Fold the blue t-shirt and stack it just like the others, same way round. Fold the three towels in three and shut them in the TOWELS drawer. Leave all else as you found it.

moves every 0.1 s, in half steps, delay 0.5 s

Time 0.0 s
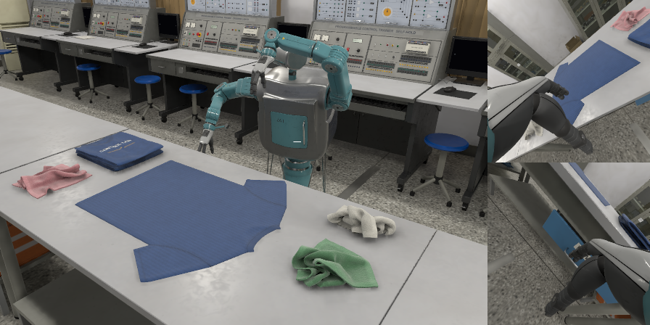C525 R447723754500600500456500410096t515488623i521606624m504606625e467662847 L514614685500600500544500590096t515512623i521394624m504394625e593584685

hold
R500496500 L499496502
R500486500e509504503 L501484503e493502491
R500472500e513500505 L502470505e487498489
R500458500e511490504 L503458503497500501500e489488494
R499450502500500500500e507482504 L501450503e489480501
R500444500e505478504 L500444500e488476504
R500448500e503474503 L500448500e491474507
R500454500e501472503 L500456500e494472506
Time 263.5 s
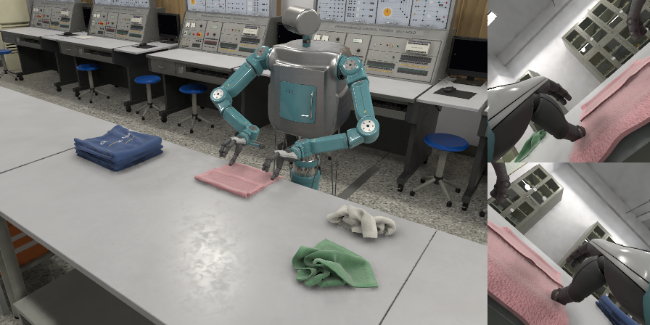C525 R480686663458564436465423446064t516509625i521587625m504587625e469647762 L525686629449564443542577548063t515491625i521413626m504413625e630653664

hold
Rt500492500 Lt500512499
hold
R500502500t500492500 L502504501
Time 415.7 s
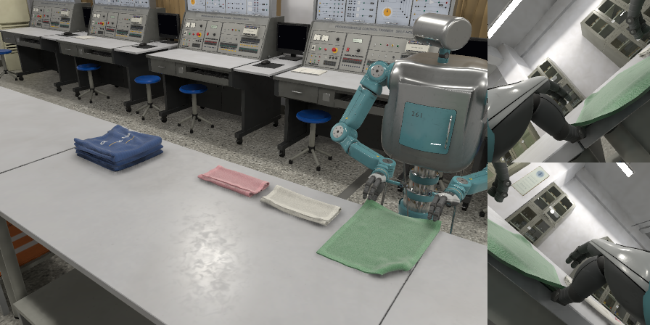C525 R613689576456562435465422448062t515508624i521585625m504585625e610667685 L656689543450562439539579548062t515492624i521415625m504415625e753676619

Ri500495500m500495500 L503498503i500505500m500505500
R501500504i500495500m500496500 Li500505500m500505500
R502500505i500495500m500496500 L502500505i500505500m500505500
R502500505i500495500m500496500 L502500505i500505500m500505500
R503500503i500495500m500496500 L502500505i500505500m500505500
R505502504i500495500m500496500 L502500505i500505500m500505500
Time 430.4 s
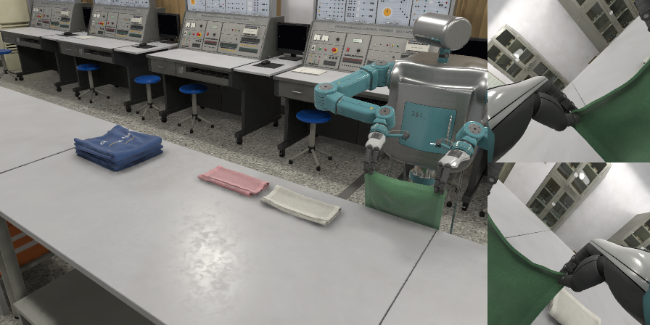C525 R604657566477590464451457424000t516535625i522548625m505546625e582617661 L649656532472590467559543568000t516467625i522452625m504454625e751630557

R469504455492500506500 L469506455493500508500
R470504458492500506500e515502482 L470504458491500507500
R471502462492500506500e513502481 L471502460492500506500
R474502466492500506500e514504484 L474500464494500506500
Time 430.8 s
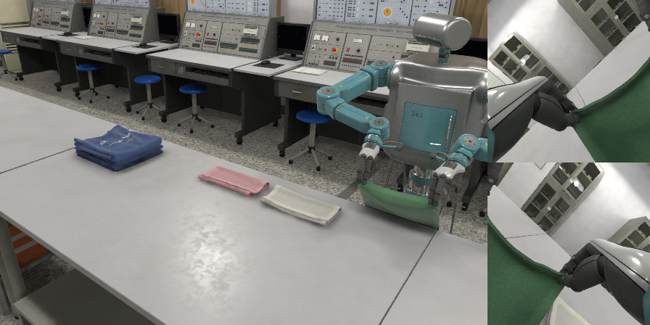C525 R597659556473587458453450427000t516535625i522548625m505546625e585620658 L642659522468587462557549565000t516467625i522452625m504454625e745632557

R476502466492500504500 L476500466494500506500
R479500469492500504500 L477500469494500506500
R478500471494500504500 L480502472494500504500
R480502472495500502500 L481500475494500504500
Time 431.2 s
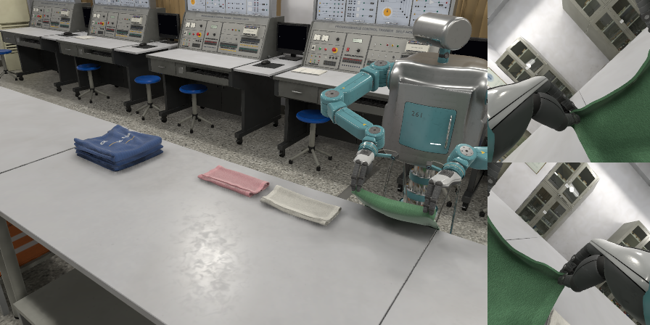C525 R590660547470583453455444430000t516535625i522548625m505546625e588621654 L635660513464583458555555563000t516467625i522452625m504454625e739634558

R481500475495500502500 L483500475494500504500
R484500478495500502500 L484500478
R486500480495500502500 L484500480497500503500
R487502483495500502500 L485500482496500505500
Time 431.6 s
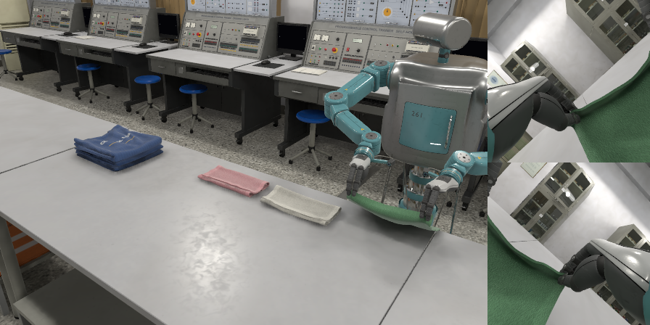C525 R585660540468580449457440433000t516535625i522548625m505546625e591622651 L630660506461580455553560560000t516467625i522452625m504454625e733635559

R487500483 L487502483e482498502
R489500483497500503500 L489502483497500503500e483494500
R488500485497500503500 L491500484e482496502
R493500491 L493498491497500501500
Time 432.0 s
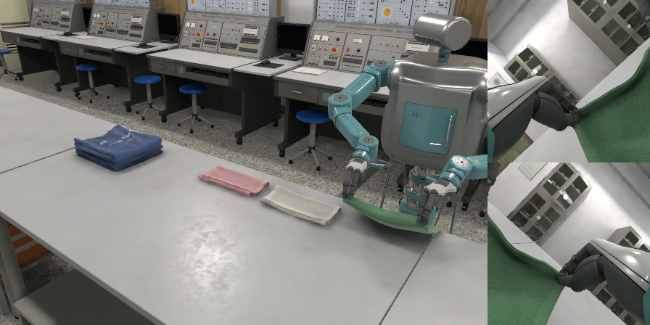C525 R581660535467578447458437435000t516535625i522548625m505546625e595623647 L626660501459578452551563558000t516467625i522452625m504454625e728635560

hold
hold
hold
hold
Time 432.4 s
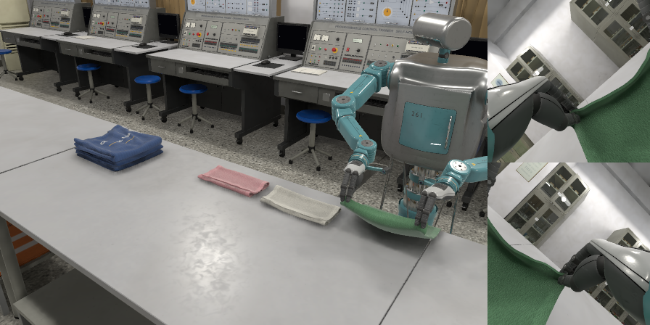C525 R578661531465576445459435436000t516535625i522548625m505546625e598624645 L623660497457576451550565557000t516467625i522452625m504454625e724634561

hold
hold
hold
hold
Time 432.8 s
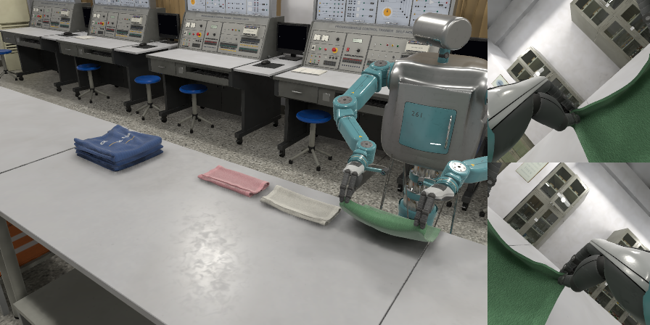C525 R578660531465576445459435436000t516535625i522548625m505546625e598624644 L623660497457575450550566557000t516467625i522451625m504454625e724634561

hold
hold
hold
hold
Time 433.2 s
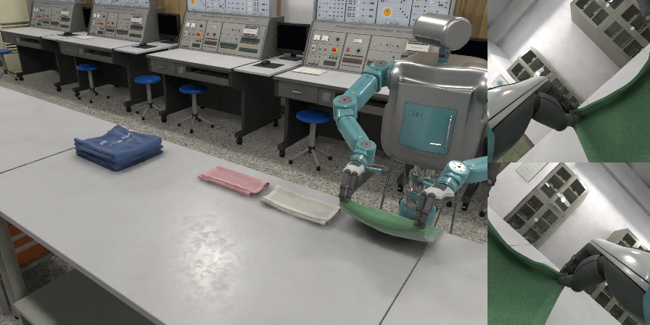C525 R578660531465576445459435436000t516535625i522548625m505546625e598624644 L623660497457575450550566557000t516467625i522451625m504454625e724634561

hold
hold
hold
hold
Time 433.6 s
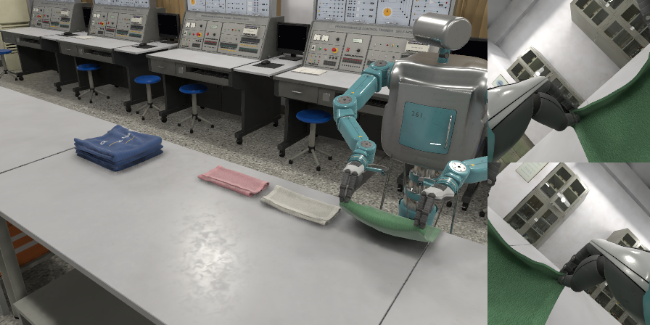C525 R578660531465576445459435436000t516535625i522548625m505546625e598624644 L623660497457575450550566557000t516467625i522451625m504454625e724634561

hold
hold
hold
hold
